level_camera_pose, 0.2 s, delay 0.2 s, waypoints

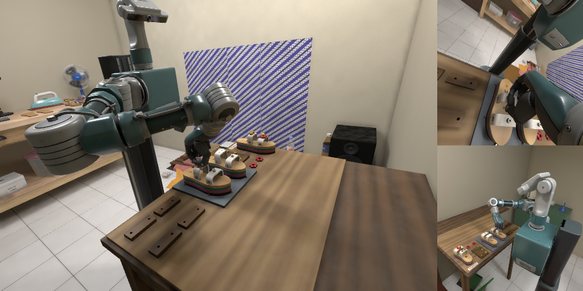R -83 296 548, 1 100 -1, -65 1 76, 0, tips 17 41 104, 20 51 105, 6 44 64, -10 42 57, -22 41 52. Base. Camera 390, -3 39 92, 100 9 0
R479574387501600499435501576000t500500500i500500500m500500500r500500500l500500500 B500500500

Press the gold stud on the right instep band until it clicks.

R482569392501600501435500576005t501488503i498513503m500499508r500498508l501498505
